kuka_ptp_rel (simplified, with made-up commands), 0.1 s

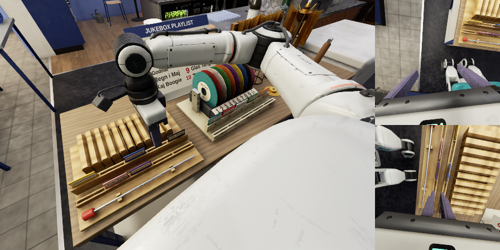R joints 88 42 -84 114 90 -95 -10, 405 -158 917, 0 0 -100, 99 -14 0, 18. L joints 123 73 -87 134 -58 108 -107, 270 280 1062, 0 0 -100, 12 -99 0, 128. Torso joints 334. Base. Head -41 49. Camera 129 -51 1301, 50 -43 -75, -65 -76 0

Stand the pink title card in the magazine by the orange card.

R: PTP_REL {A1 0.87, A2 -4.33, A3 -0.57, A4 -2.30, A5 0.34, A6 0.17, A7 2.37}
L: PTP_REL {A1 0.20, A2 -0.16, A3 0.13, A4 -0.25, A5 0.27, A6 0.22, A7 0.03}
SET_torso({t1 -2.0})
